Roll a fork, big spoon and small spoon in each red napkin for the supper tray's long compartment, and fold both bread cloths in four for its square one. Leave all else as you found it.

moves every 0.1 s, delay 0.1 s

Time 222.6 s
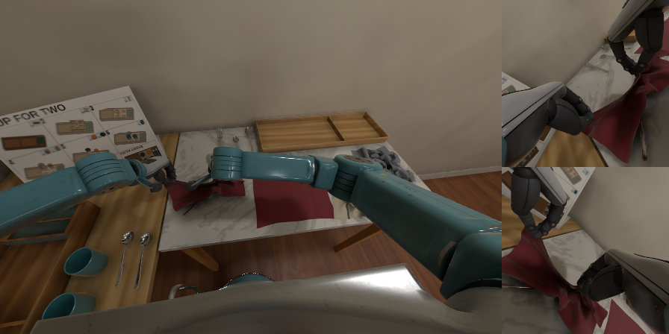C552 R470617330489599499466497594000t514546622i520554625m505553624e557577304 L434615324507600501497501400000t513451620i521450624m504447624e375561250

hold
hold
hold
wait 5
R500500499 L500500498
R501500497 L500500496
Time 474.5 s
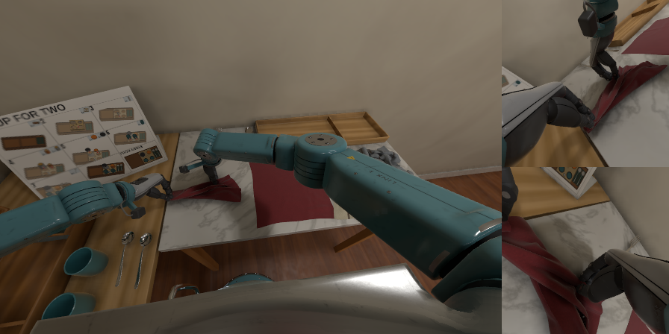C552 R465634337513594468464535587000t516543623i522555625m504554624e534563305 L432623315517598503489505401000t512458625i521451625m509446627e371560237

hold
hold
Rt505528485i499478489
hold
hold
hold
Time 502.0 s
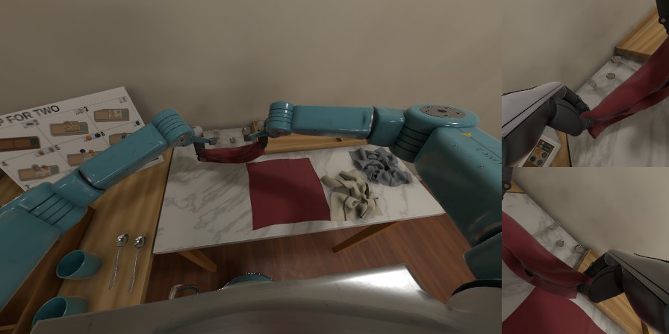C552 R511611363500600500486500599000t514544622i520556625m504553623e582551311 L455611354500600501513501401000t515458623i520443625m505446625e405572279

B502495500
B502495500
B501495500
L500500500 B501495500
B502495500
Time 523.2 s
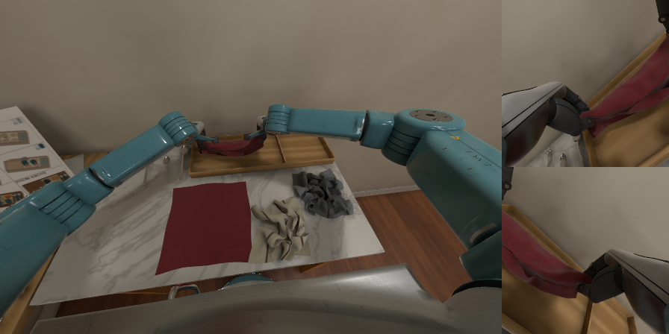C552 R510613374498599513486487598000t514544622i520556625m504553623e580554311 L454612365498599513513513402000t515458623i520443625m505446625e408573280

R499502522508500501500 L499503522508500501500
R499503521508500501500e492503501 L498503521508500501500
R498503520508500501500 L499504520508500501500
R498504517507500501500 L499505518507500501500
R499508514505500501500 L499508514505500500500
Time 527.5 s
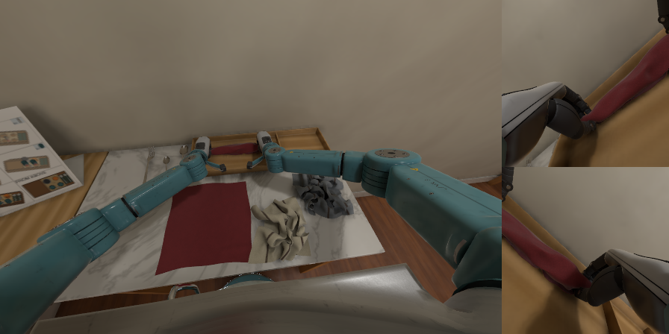C552 R510632382493588547488453587011t515534624i521560625m504560625e575573304 L454632374494588546513547413011t515466624i521440625m504440625e416587273

R501500500 L499500500i499498500
Lt500504500
R501499500t500496500i500502500m500502499 L500499499t500506500i500498500m500498500
R501497499i500502500 L499498498t500506500
R502495498t501495500i500503500m500503500 L498496497t500507500i500497500m500497500
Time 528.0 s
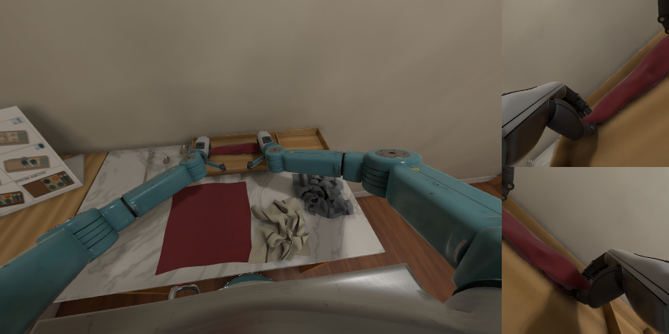C552 R511632382493588547488453587017t515531624i521563625m504563625e576572304 L453632374494588546513547413017t515469624i521437625m504437625e415587273

R503493497t500498500 L498494497
R504492496t500498500i500503500m500503500 L498492496t500502500i500497500m500497500
R504491496m500502500 L497490495t500499500
R504489495499500499500t500498500i500502500m500502500 L497489493499500500500t500499500i500498500m500498500e489494499
R505487492497500499500 L498487491497500500500
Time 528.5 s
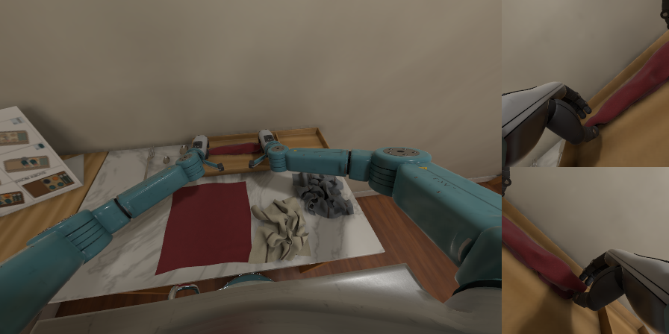C552 R512628380494588547488453587026t515526624i521567625m504567625e580570304 L452627371494588546513547413027t515475624i521433625m504433625e411586271

R505484489495500500500i500501500m500501500e512485503 L497484489495500500500
R505482487493500499500 L498482486493500499500
R505480486491500499500 L498480484491500499500
R505480484490500499500 L498480483490500499500
R505479483490500498500 L499479483490500499500
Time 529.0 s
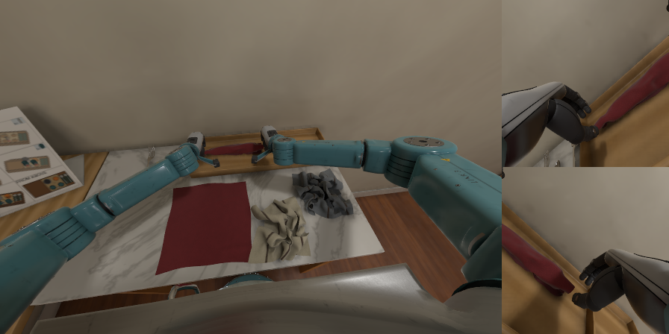C552 R515620374495592538487462592028t515525624i521568625m504568625e586564306 L451620365495593537513538408028t515475624i521432625m504432625e406582271

R505479483490500498500 L498479483490500499500
R505480485491500499500 L498480483491500499500
R504483486492500499500 L498483485492500499500
R503487489493500499500 L500487488493500499500
R502490493495500499500e503489502 L500491493495500499500
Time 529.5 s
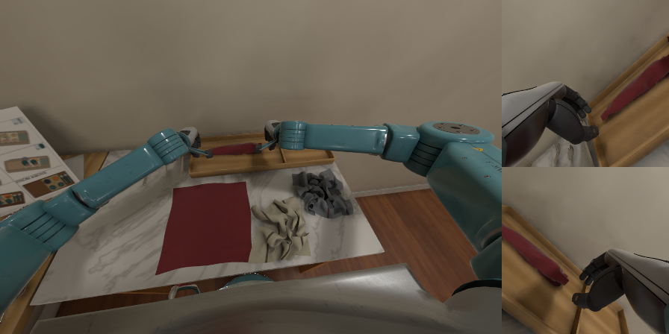C552 R518610365497598522486478597028t515525624i521568625m504568625e591556306 L450610355497598522514522403028t515475624i521432625m504432625e401577272

R501495496 L499495497
R500498499499500500500 L499498499499500500500
R500500500
hold
hold
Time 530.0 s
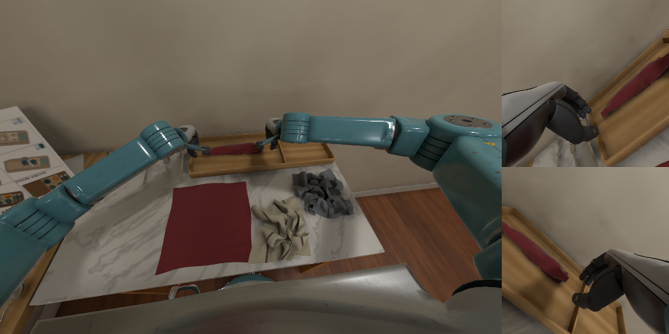C552 R518607363498598517486482597028t515525624i521568625m504568625e592553307 L450607353498598517514517402028t515475624i521432625m504432625e400575273

hold
hold
L501500500
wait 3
R503500499499498500500 L502500499
R506501499499496499500 L504501497499501500500
R511502498498492498500 L508502493498503500500e499498501
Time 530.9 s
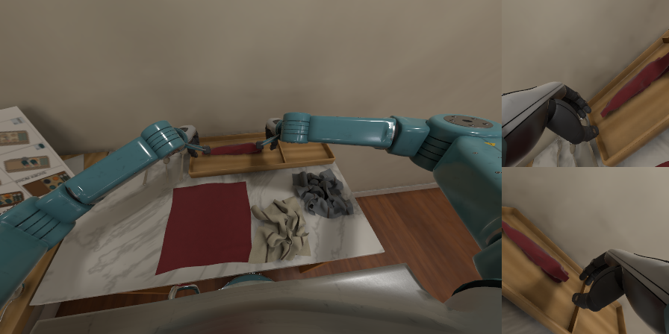C552 R519607363498599517485483597028t515525624i521568625m504568625e593553306 L451607353498598517514517402028t515475624i521432625m504432625e400576273

R516503497497489498500 L511503490498504500500
R520503496496486497500 L513503487498505500500
R522504495496484497500 L515504485497506500500
R522505494495483497500 L516505485497506500500
R523504494495483497500 L516505485497506500500
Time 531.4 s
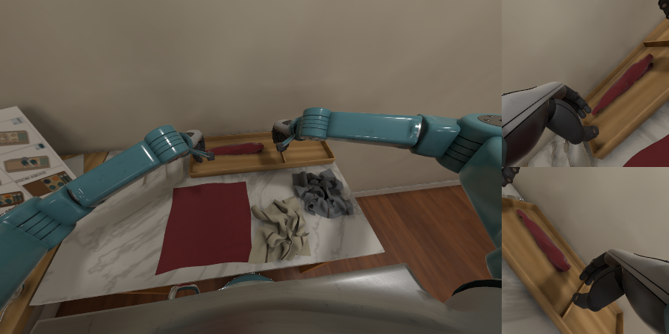C552 R527608361499599511464489593028t515525624i521568625m504568625e602550302 L457608347499599514506514401028t515475624i521432625m504432625e400576273

R523504495495483497500 L516504485497506500500
R523504495495483497500e513488491 L516504485497506500500
R523504495495483496500t500504500i500498500m500499500e512486492 L516504485497506500500
R523504495496483496500t500501500i500499500 L516504485497506500500
R523505495495483497500t500504500i500498500 L516505485497506501500
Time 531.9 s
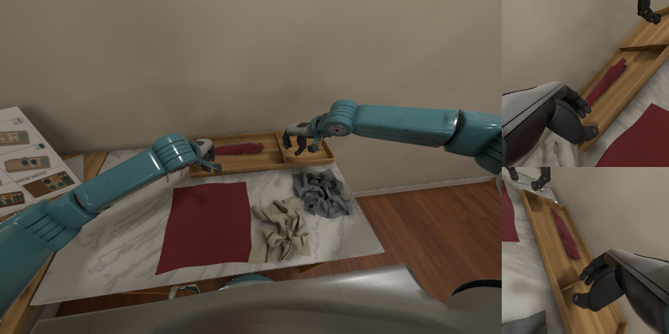C552 R540611358503600503437500577027t515526624i521568625m504568625e610544297 L465611339500600509495509400028t515475624i521432625m504432625e402578273

R523505495495483497500t500499500i499500500 L516504485497506501500
R522504495495483497500i500501500 L517504484496506500500
R522504495496483496500 L516505485496505500500
R520504495496485497500 L514504487497505500500e504500502
R517503495496487498500 L512503489498505500500
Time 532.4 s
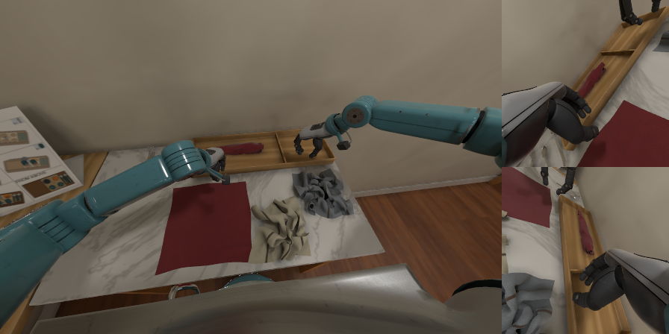C552 R552613355509600497416509554026t515527624i521567625m504567625e614542293 L474613331500600503485502401028t515475624i521432625m504432625e405580273

R512502496497490498500 L509502492
R508502498498494498500 L506502494499502500500
R503501499499497499500
hold
R500500500
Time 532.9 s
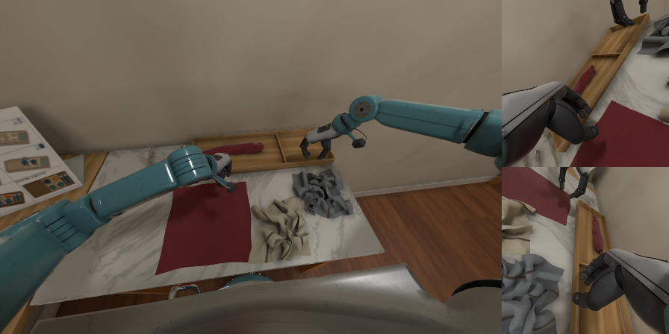C552 R558614353513599494409514540026t515526624i521568625m504567625e614543293 L478614327500600500479500402028t515475624i521432625m504432625e407580274

hold
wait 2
R500498500 L500498500
R500491500e501504496 L500492500e506502493
R500483500501500500500e500504493 L500483500e510500487
R501477499e499500492 L500476499e512494487
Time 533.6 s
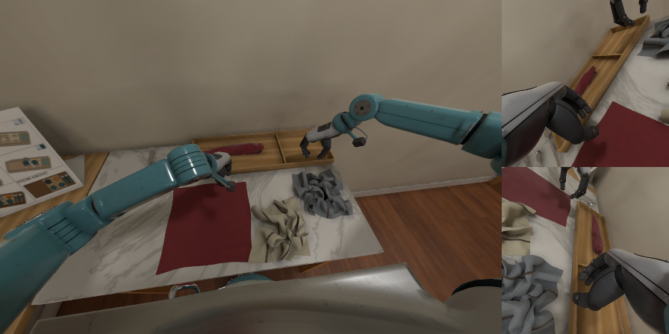C552 R558613354513599494409514540026t515526624i521568625m504567625e614546293 L478614327500600500479500402028t515475624i521432625m504432625e408582274

R500473499e497496494 L500472499e511490490
R500474501e496494495 L500475500e510488491
R499478501e496491497 L500478500e509487491
R500481500e496490497 L500480500e508487492
R500481500e495492497 L501481500e508487492
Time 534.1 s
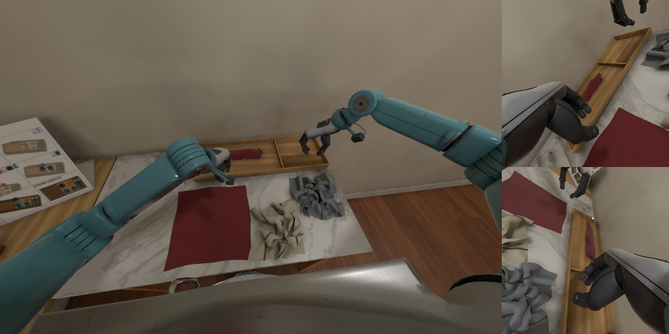C552 R557612357513599495409514540026t515526624i521568625m504567625e613555293 L478612331500600500479500402028t515475624i521432625m504432625e413589271

R500482500e494494497 L500483500e509488491
R500487500e493496496 L500486500e509490489
R500494500e494502497 L500494500e509497490
R500499500e496504499 Le506502494
Re499503500
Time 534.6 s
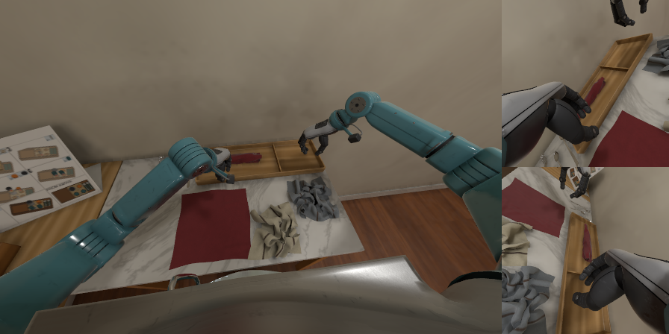C552 R557615359513599495409514540026t515526624i521568625m504567625e609562293 L477615333500600500479500402028t515475624i521432625m504432625e417593269

hold
L500499500500500500500
hold
B502504506
B505512518
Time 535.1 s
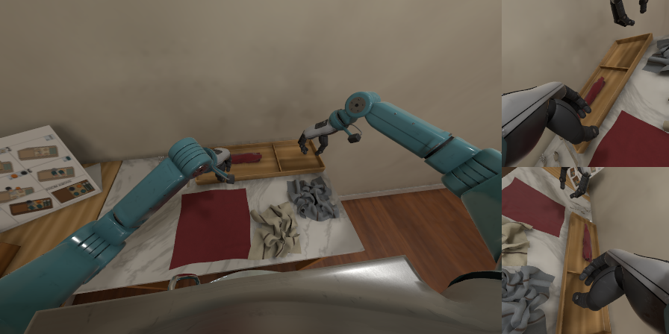C552 R557615359513599495409514540026t515526624i521568625m504567625e609562293 L477615333500600500479500402028t515475624i521432625m504432625e418593268

R498500501499500500500 B508521533
B510530546
R497499500 B513537556
B515542564
B515546569
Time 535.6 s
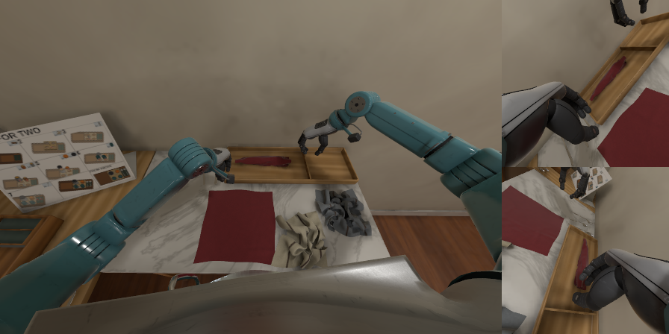C552 R557614359513599494409514540026t515526624i521568625m504567625e613562290 L477615333500600500479500402028t515475624i521432625m504432625e421593269

B515548572
L499499499 B516548572
R500499499 B515545569
B514541563
B512535554
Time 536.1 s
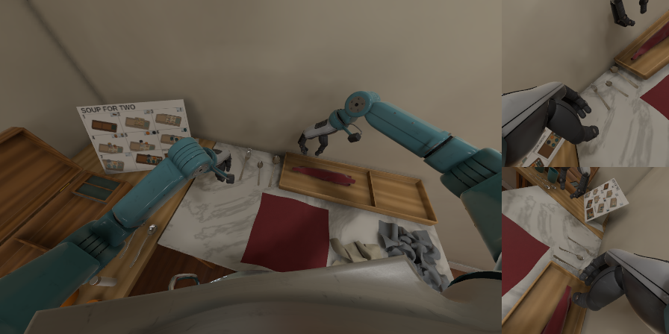C552 R557615358513599494409514540026t515526624i521568625m504567625e613562289 L478615332500600500479500402028t515475624i521432625m504432625e421593269

B510528543
B507520531
B504511517
hold
hold
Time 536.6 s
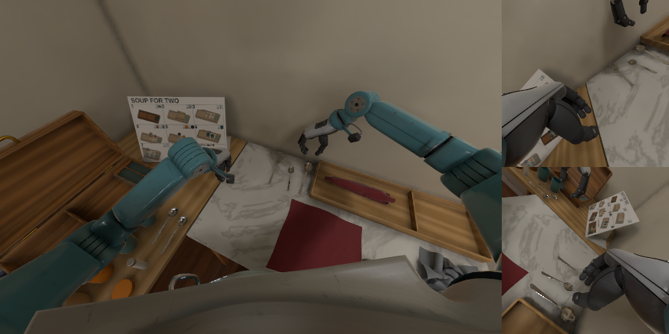C552 R557614359513599494409514540026t515526624i521568625m504567625e609562293 L478614333500600500479500402028t515475624i521432625m504432625e418593268

hold
hold
hold
hold
hold
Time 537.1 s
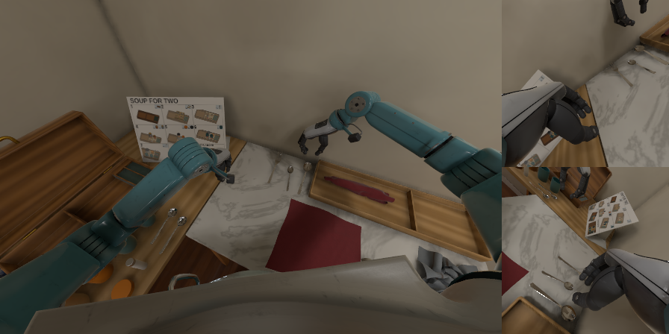C552 R557614359513599494409514540026t515526624i521568625m504567625e609562293 L478614333500600500479500402028t515475624i521432625m504432625e418593268

R501503502 L500501501500501500500
R501506504501500499500 L500503502500502500500
R502512507503500499500 L501507503500504500500
R503517509504499499500 L502509504500505500500
R504522512504499498500 L501512505500506500500
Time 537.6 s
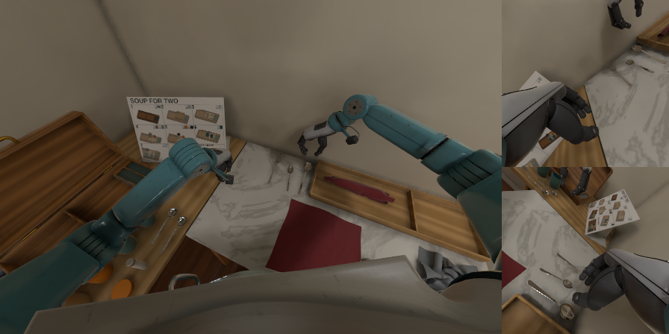C552 R558618361514599497409514540026t515526624i521568625m504567625e608563293 L478616333500600500475500403028t515475624i521432625m504432625e417593268

R504524514505499498500 L501513506500508500500
R505525515505500498500 L501513506500508500500
R505524514505500498500 L502512506500508500500
R504523512504500498500 L502512505500507499500
R503522510503499498500 L501511505500506499500
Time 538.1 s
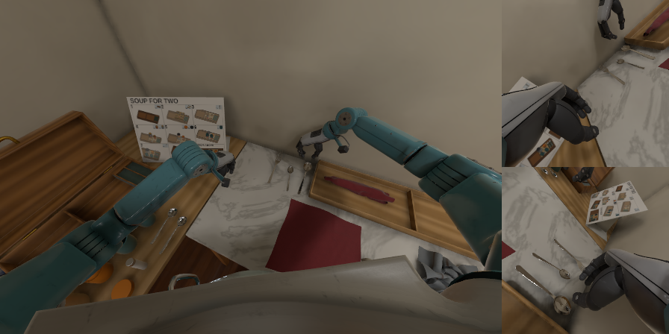C552 R560631368517598505409514540026t515526624i521568625m504567625e603568295 L479623337500600500462500407028t515475624i521432625m504432625e416593268

R501520508 L501509504500505500500
R501518506501500500500 L502507504500505500500
R501517506 L502507503500505500500
R501516505 L502506503500504500500
R501516504 L501506504500504500500
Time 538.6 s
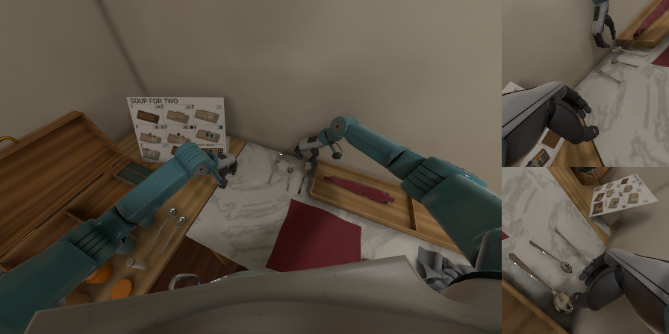C552 R561641372518598507409514540026t515526624i521568625m504567625e597572297 L479628339500600500453500412028t515475624i521432625m504432625e416592268

R500516504 L501506504500504500500
R500515505 L501506503500503500500
R501513504 L502505503501503500500
R501509503 L501503502
R500506501 L501502501500502500500
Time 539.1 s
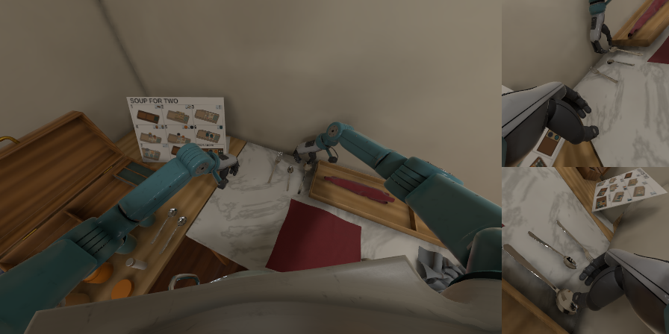C552 R562649374518598507409514540026t515526624i521568625m504567625e590575299 L480631340500600500448500415028t515475624i521432625m504432625e417592269

hold
hold
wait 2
R501501500
R501503500
R500506500
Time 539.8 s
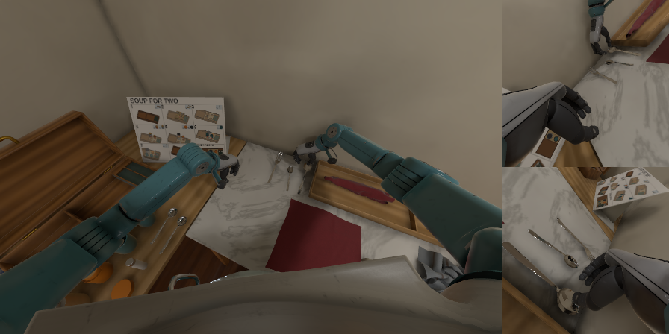C552 R562650375518598507409514540026t515526624i521568625m504567625e589575299 L480631341500600500447500415028t515475624i521432625m504432625e417592269

R500508500
R500509500
R501509500
R501509500
R500508501
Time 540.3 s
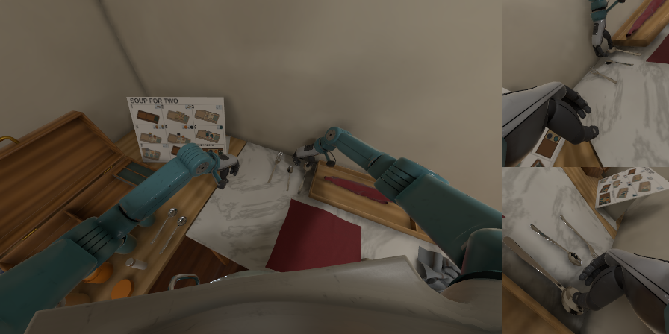C552 R562654375518598507409514540026t515526624i521568625m504567625e586577300 L480631341500600500447500415028t515475624i521432625m504432625e417592269

R500506501
R500504500
R500503500
R500502500
hold
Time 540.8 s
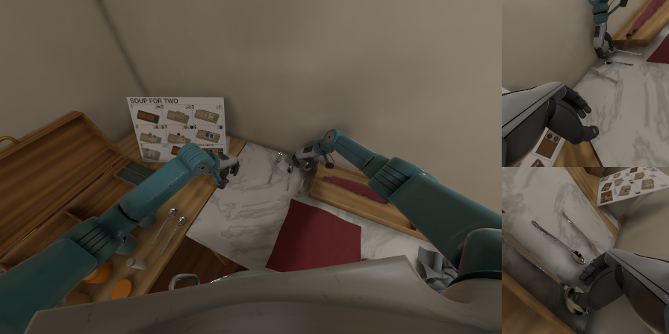C552 R562657375518598507409514540026t515526624i521567625m504567625e583577300 L480631341500600500447500415028t515475624i521432625m504432625e417592269

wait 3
R501501500
hold
hold
R502501499t500501500i500498500m500499500
Rt500503500i500499500
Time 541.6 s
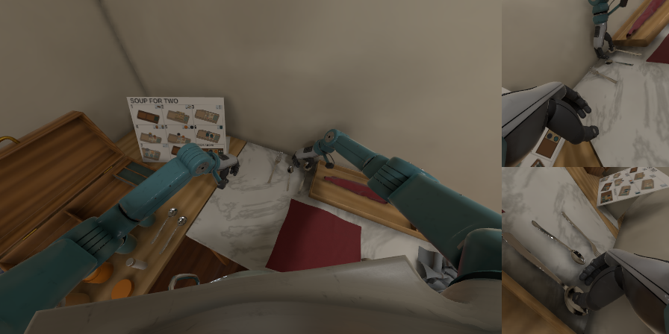C552 R562657375518598507409513540026t515526624i521568625m504567625e583577301 L480631341500600500447500415028t515475624i521432625m504432625e417592269

Rt501508498i499495499m500498499
Rt501509498i500495499m500497499
R501501500t501512497i500492498m500496499
R501501500t501510497i500494498m500496499
Ri500495499m500496500
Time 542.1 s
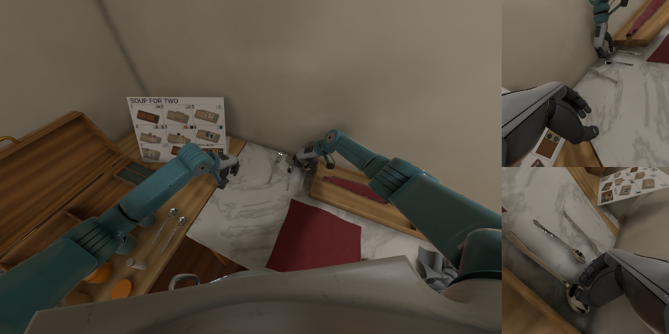C552 R563657374518598507409514540012t516536622i521562624m504564624e583577300 L480631341500600500447500415028t515475624i521432625m504432625e417592269

Rt499491503i500505502m500501501
R501500500t499491503i500506502
Rt499498501i500501500m500501500
Rt499495502i500502502m500500501
Rt499498502m500499501
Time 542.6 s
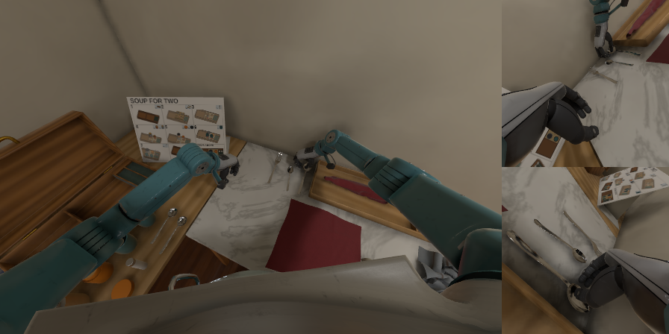C552 R563657375518598507409514540013t516534623i521562624m504563625e583577300 L480631341500600500447500415028t515475624i521432625m504432625e417592269

Rt500497501i500503501m500501500
R501501499t501506498i500499499m500497499
Rt500501500i500500501m500498500
Ri500499501
hold
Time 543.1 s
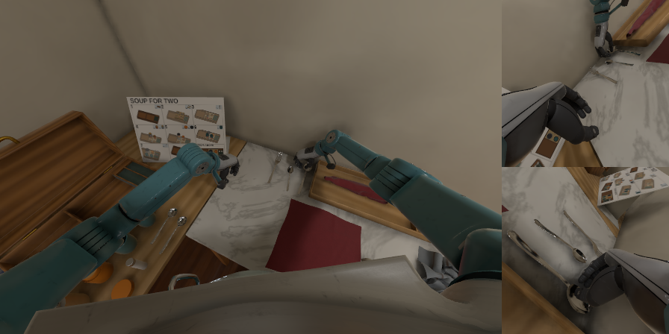C552 R563657374518598507409514540010t515536623i521560625m504561625e584577300 L480631341500600500447500415028t515475624i521432625m504432625e417592269

hold
Ri500498500
R500501500t501505499i500496499m500498500
Rt501511497i500492498m500496499
Rt502515495i500490496m500494498
Rt501512496i500492497
Rt500504499i500497499m500498499
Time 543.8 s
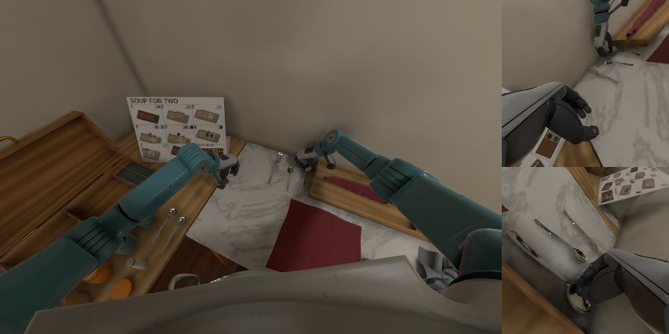C552 R563657374518598507409514540000t516543622i521552624m504557624e584577300 L480631341500600500447500415028t515475624i521432625m504432625e417592269

Rt500497502i500501501m500501501
Rt500497501
Rt500496503i500505502m500498502
Rt500499502m500497501
Rm500496501
